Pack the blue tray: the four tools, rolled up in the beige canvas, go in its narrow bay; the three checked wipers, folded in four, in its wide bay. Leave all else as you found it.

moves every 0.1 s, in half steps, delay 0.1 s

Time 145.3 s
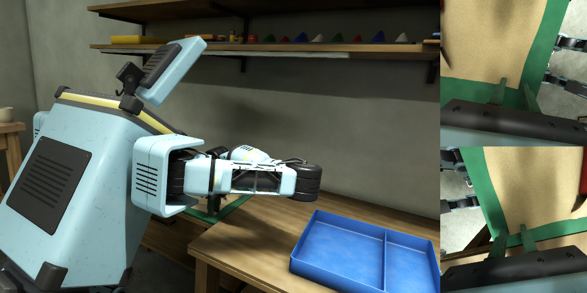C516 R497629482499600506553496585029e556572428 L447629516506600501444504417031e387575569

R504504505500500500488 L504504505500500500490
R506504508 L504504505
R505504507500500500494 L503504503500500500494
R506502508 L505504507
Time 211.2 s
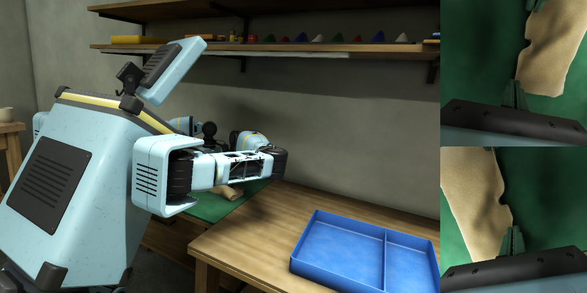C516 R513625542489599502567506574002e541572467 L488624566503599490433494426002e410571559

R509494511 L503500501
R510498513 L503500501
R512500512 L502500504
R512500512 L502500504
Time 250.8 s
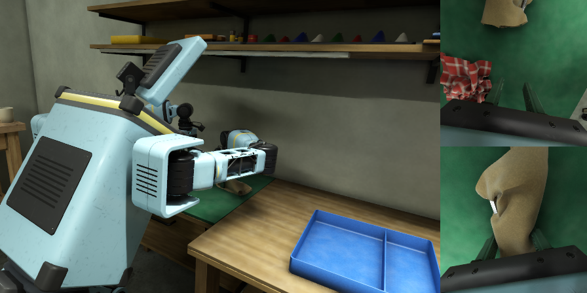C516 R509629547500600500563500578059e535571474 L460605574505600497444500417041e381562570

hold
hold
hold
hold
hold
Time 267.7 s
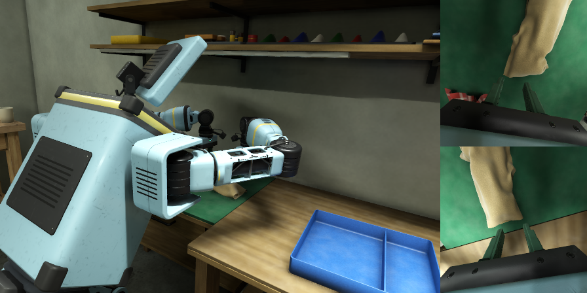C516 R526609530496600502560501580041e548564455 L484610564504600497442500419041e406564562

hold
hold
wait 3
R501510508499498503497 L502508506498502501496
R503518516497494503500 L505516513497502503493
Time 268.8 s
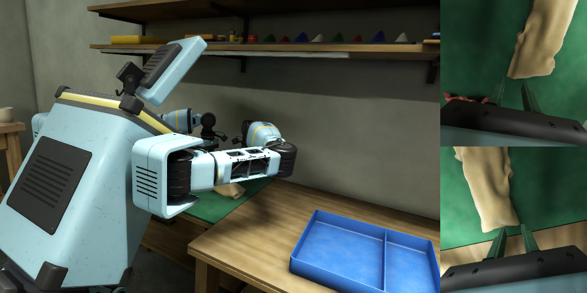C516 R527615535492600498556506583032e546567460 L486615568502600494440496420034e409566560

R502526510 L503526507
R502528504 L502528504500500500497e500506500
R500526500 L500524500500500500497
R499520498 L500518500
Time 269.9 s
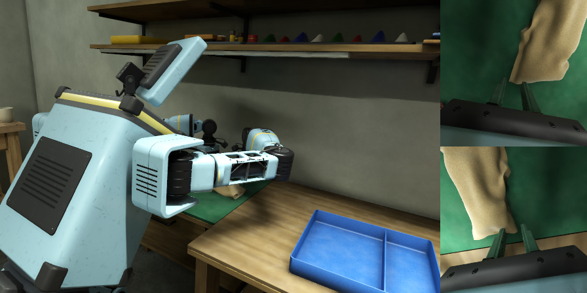C516 R527622536491600498554507584032e545571461 L486622569501600493439495421031e410569560

R500510500 L500510500
R500510500e500496500 L500510500
R500510500 L500510500
R500508500 L500510500
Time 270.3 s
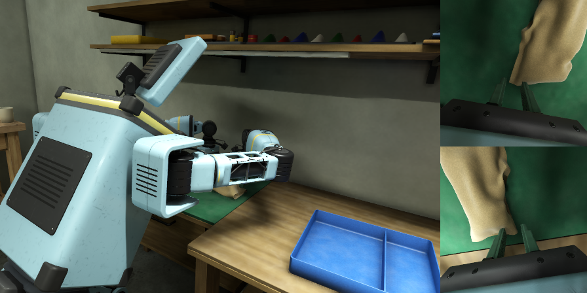C516 R527624536491600497554507584032e545571461 L486624569501600493439495421031e410570560

R500510500 L500510500
R500508500 L500508500
R500508500 L500508500
R500510500 L500510500
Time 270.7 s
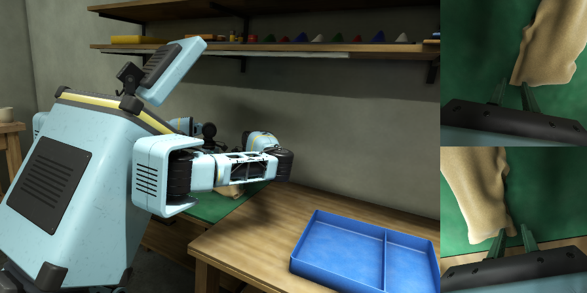C516 R527626536491600498554507584032e545572461 L486626569501600493439495421031e410572560

R500510500 L500510500
R500508500 L499510498
R500506500
hold
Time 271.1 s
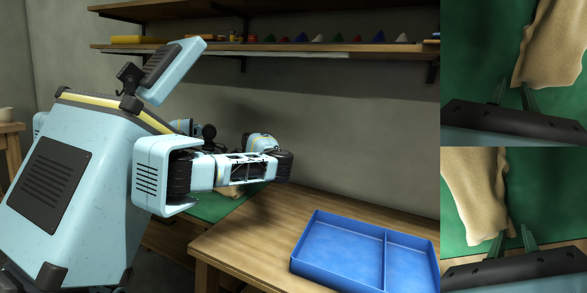C516 R527628536491600497554507584032e545573461 L486628569501600493439495421031e410573560

hold
R500500500
hold
R500502500 L501502502
hold
L502504499
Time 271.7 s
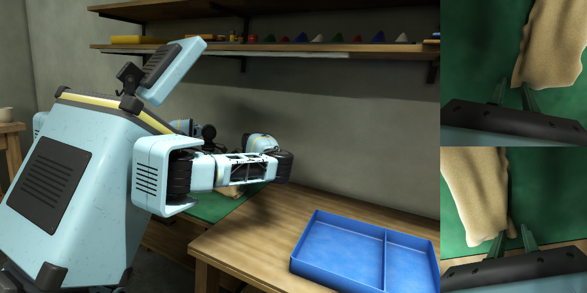C516 R527628536491600497554507584032e545573461 L486628569501600493440495421031e410573560

R500502500 L501504497
R500504500 L499504498
R500504500500500500490 L498504501500500500491
L497502499
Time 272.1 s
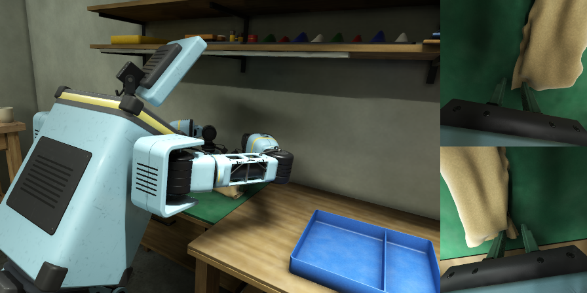C516 R527628536491600498554507584031e545573461 L486629569501600493439495421031e410573560

R500502500500500500487 L496502495500500500480
L494502492
R499504498500500500494 L493502494500500500495
R499504498500500500494 L493502494500500500495
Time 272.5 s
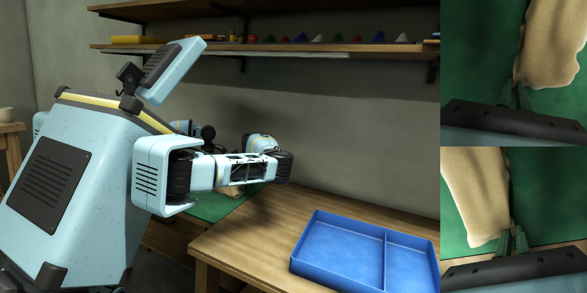C516 R527628536491600498554507584006e545573461 L485629568501600493439495421004e408573561

L495504493
hold
R504504498
hold
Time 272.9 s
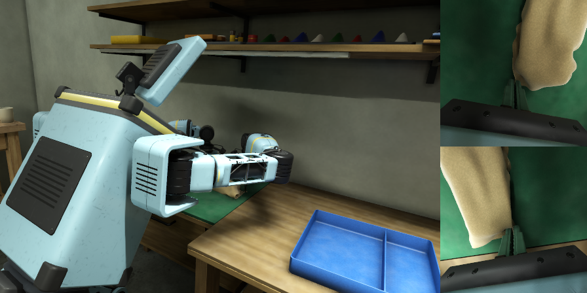C516 R526628536491600498554507584004e545573461 L484629567501600493440495420002e407573561

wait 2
R504504498 L499502498
R504492498 L498492496
R501480497 L498478496
R498472496 L500470496
R498468496 L498470496
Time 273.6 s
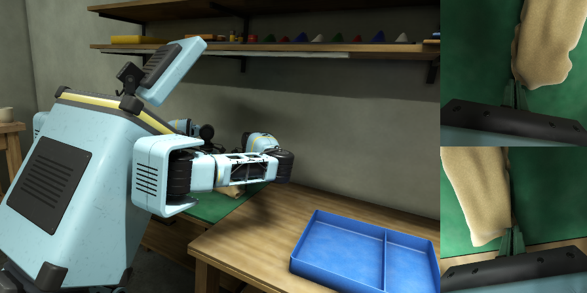C516 R526625535491600498554507584003e545572460 L484626566501600493439495421002e407572561

R496470495 L496470495
R494472492 L494470492
R493472488 L495472489
R493472488 L495474487
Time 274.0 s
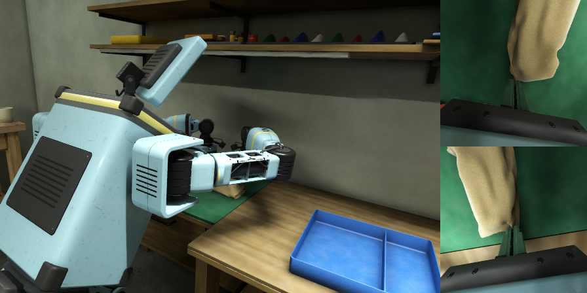C516 R526619534491600498554507584003e546569459 L483619565501600493439495421002e406569562

R495476489 L493476488
R496480491 L494480492
R496488495 L498490494
L499498498
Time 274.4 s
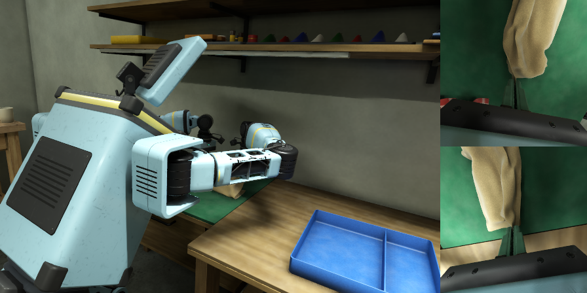C516 R524614531491600498554507584003e547567458 L482614562501600493439495421002e405567563

hold
hold
hold
R494490492502502499500 L492492492
R490482482 L486484487502498499500
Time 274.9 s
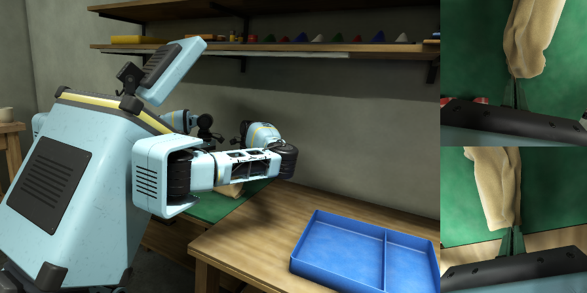C516 R524613531491600498555506583003e547567457 L481614562501600493439495421002e404567563

R488476477503502497500 L482480484504498498500
R488476477503502497500 L482482484504498498500e478484509
R487478479504502498500e509484481 L482484484
R486480478504504498500 L483484481502498499500
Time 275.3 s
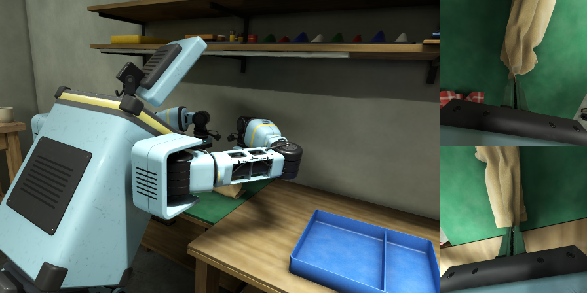C516 R521608526494600501556503583003e549564453 L478610558503600495441498420002e400564565

R485484474503502497500 L481486480504498498500
R484488472501502497500 L480490478
R482492473 L480494478
R482496473500500500500 L482498477
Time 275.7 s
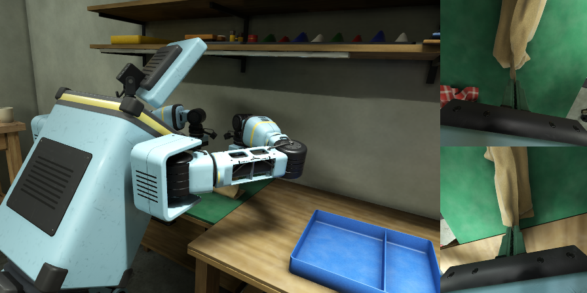C516 R517605520496600502558501582003e551563449 L473607553503600497441500419002e396563567

R482502473 L481502475
R479506472 L480504474
R479508472 L480506474
R480510474 L481508475
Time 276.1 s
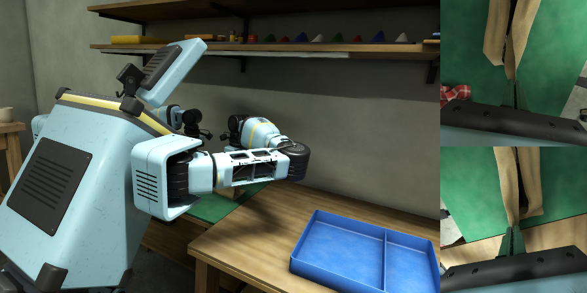C516 R513606513496600503557500582003e552564445 L469608548503600497441500419002e393564568

R482512473 L482510477e486500504
R483514475 L482512477
R483516475 L484514477
R483520475 L484516478
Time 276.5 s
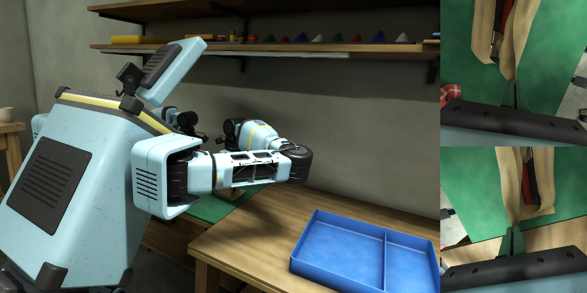C516 R509609508496600503557500582003e553565442 L465611542503600497441500419002e391565568

R484520477 L485516480
R484520478 L486516482
R485522480 L486518482
R485522480 L485518480
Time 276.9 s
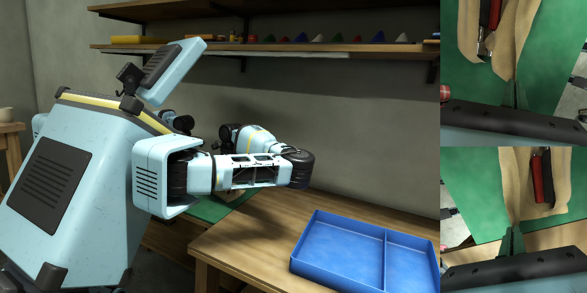C516 R506614503496600503557500582003e554567439 L462615538503600497441500419002e389567569

R486520482 L487516484
R489516485 L490512487
R494510492 L494508492
R497502497
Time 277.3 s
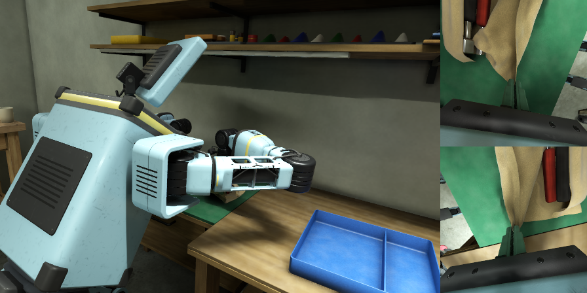C516 R503617500496600503558500582003e554569438 L459617535503600497441500419002e388569569

hold
L500500500499500498500
hold
hold
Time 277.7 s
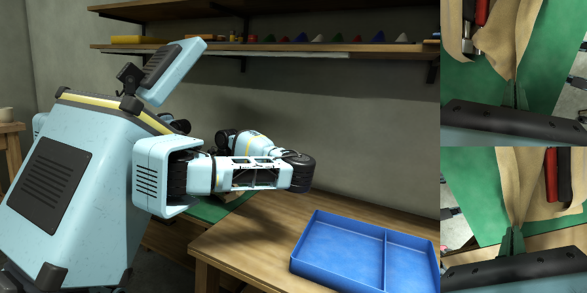C516 R503617499496600502557500582003e554569438 L459617535504600497441500419002e388569569

R498506494e503496492 L492504497
R493512490 L486510493
R493512488 L485514491
R493512488 L486514493
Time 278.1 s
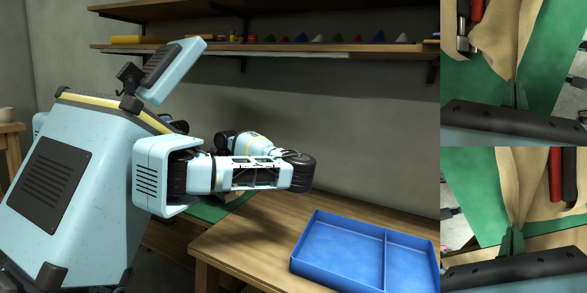C516 R502619498496600502557500582003e554569437 L457619534504600497441500419002e386570569

R493512490503500501500 L486512493
R493514490 L485512491
R493512488500500500500 L485512489
R492512491 L485510489
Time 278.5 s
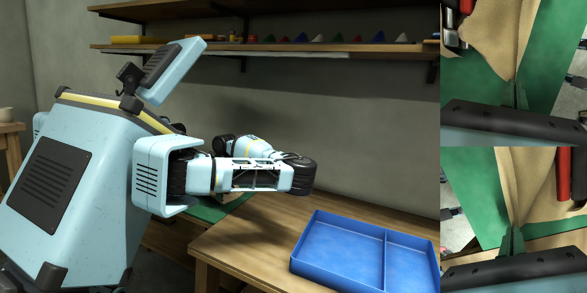C516 R500622495495600504557500582003e554571436 L454622532504600497441500419002e384572570

R494512492 L485510489
R494512492 L486510488
R494510492 L486508487
R494510492 L486508488
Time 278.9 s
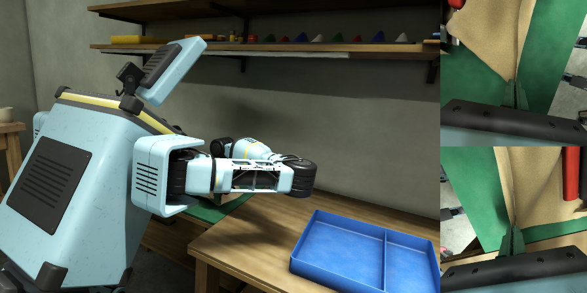C516 R499624494495600504557500582003e554572435 L451624529504600497441500419002e382573570

R498506494 L491506493
hold
hold
hold
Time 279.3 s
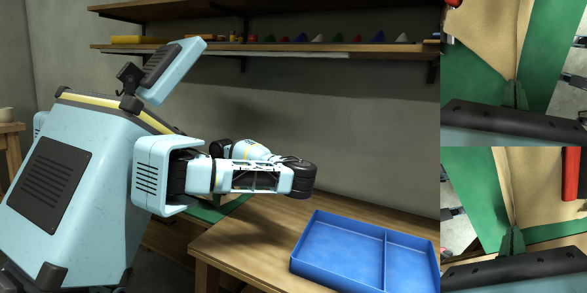C516 R498625493495600504557500582003e555573435 L450625528504600497441500419002e382574570

hold
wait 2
R496508502
R493514503500500500509
R494510500
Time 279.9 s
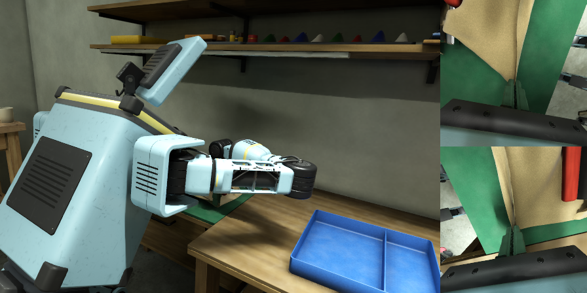C516 R498626493495600504557500582004e554574436 L450625528504600497441500419002e382574570

R497502497500500500511
R495498493
R494498492
R498498494
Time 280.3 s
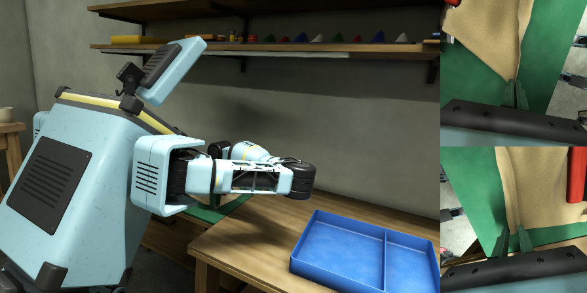C516 R497627492495600504557500582021e554574436 L450625528504600497441500419002e382574570

hold
hold
hold
hold
R496482495
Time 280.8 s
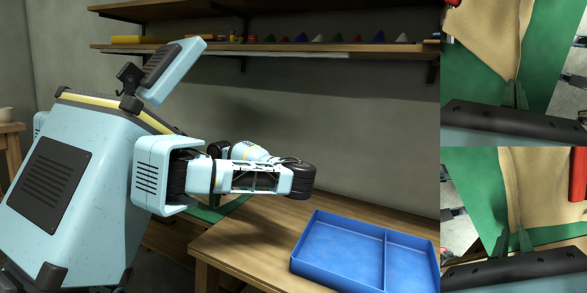C516 R497626492495600504557500582021e554574436 L450625528504600497441500419002e382574570

R495464493500500500494
R499452507501502502500
R503450523502504504493e502472506
R508454535505504507500
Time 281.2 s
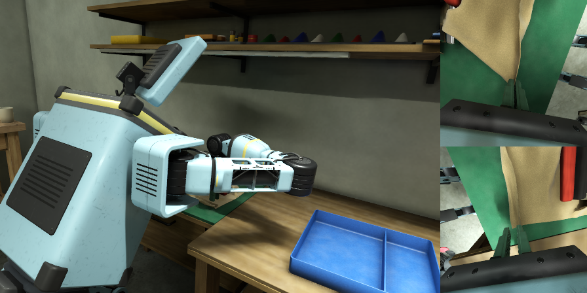C516 R496617493494600505559500581005e554569436 L450625528504600497441500419002e382574570

R511462547505504507495
R513474555503506507500
R512486560502504506500
R513498562
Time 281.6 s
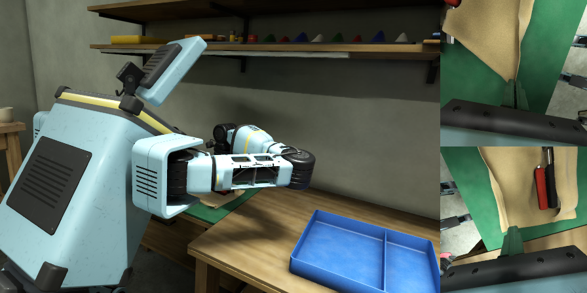C516 R499611505489599507561501579000e553567441 L450625528504600497441500419002e382574570

R513506562502500499500
R512512558e489500535
R511514556 Le502494499
R510512550
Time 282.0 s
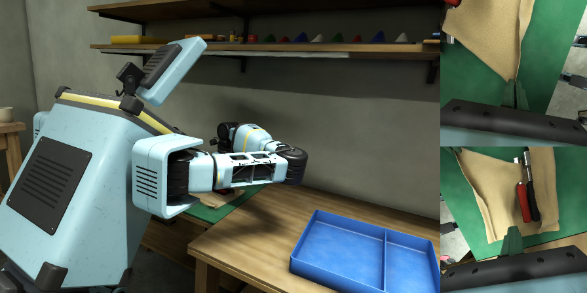C516 R502613518489599508561501579000e550567450 L450625528504600497441500419002e382573570

R507512543
R505510533
R503506523
R503502512
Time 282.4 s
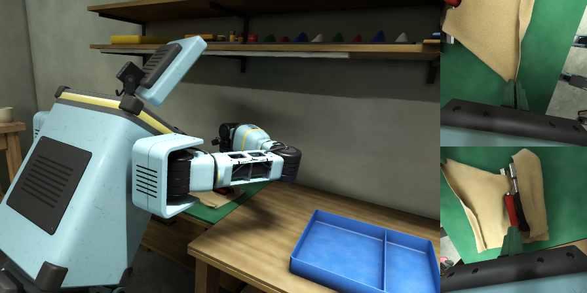C516 R503615526489599508561500579000e548568455 L450625528504600497441500419002e382573570

hold
R500500500
hold
R498502501
R493508503499500498500
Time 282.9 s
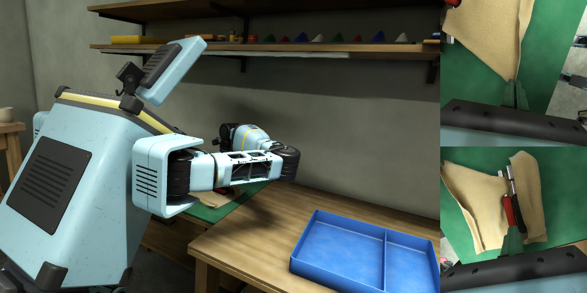C516 R503615526489599508561500579000e548569455 L450625528504600497441500419002e382573570

R485514506498500496500
R482518510497502497500
R482518510497502497500
R482518508498500496500
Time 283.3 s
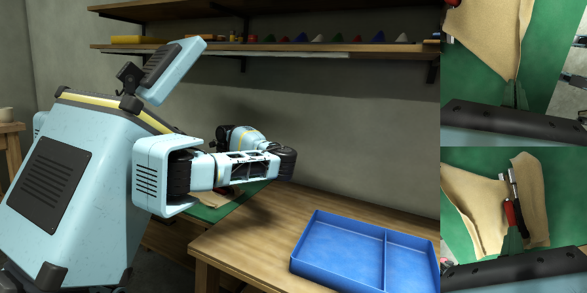C516 R499619528492599506562500579000e546570460 L450625528504600497441500419002e382573570

R482518508498500494500
R484516509
R490512507499500498500
R494506502499500498500
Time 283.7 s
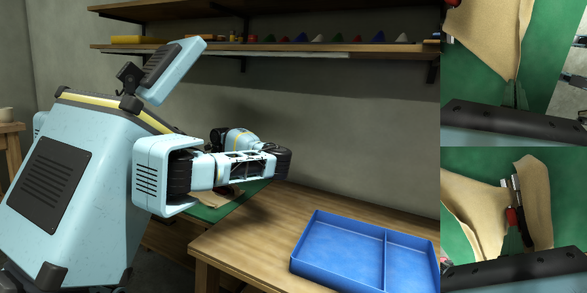C516 R496622530494600505562500579000e543571464 L450625528504600497441500419002e382573570

hold
hold
hold
R500504500
R500510500
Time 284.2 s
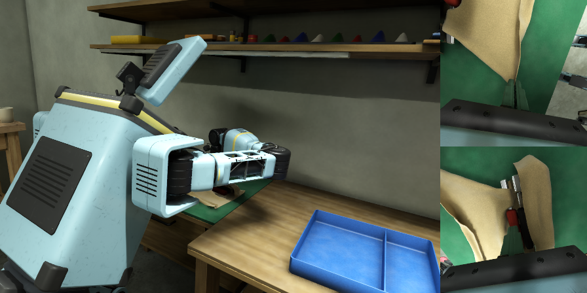C516 R496623530495600505562500579000e543571464 L450625528504600497441500419002e382573570

R498512501
R498512501
R498514501
R499516498
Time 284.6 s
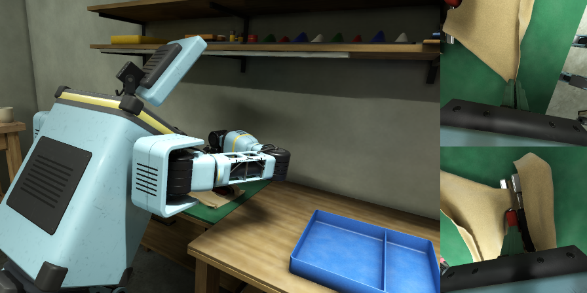C516 R496625530495600505562499578000e543572464 L450625528504600497441500419002e382573570

R499516498
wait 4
L501500502
hold
hold
L500500500
L497500497
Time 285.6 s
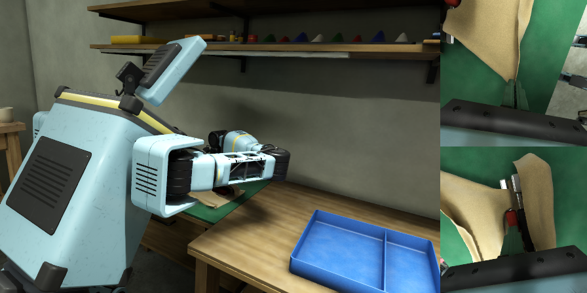C516 R496625530495600505562499578000e543572464 L450625528504600497441500419002e382573570

L496500495
L493500494
L492500492
L492502492
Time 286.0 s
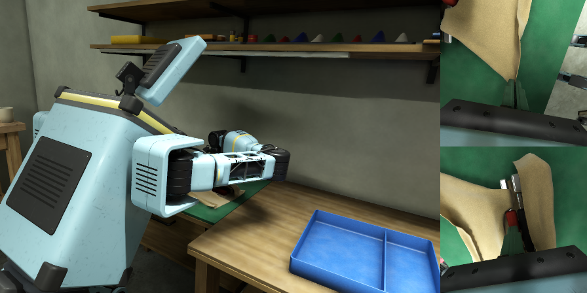C516 R496625530495600505562499579000e543572464 L449625527504600497441500419002e381573570

L492502492
L492502492
L492500492
L492500492
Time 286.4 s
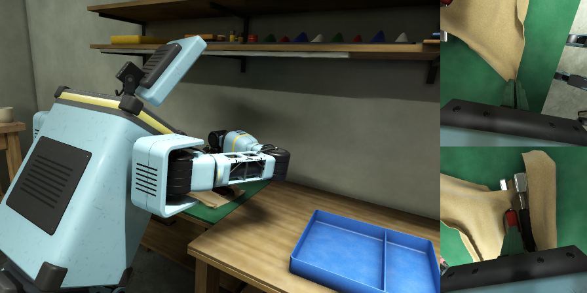C516 R495625530495600505562499579000e543573464 L447625526505600497441501419002e381573570

L490502491
L490502491
L490502491
L489500489
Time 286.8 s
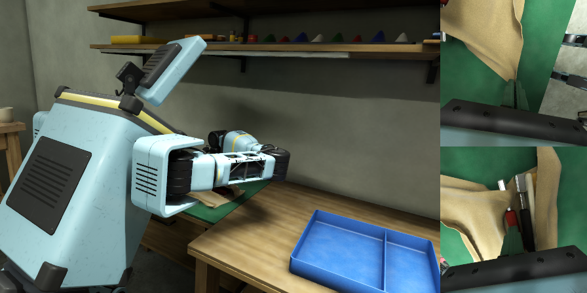C516 R495625530495600505562500579000e543573464 L446625524505600497442501419002e381573570

L489502489
L501502502500500500500
L505502507499500503500
L501500502
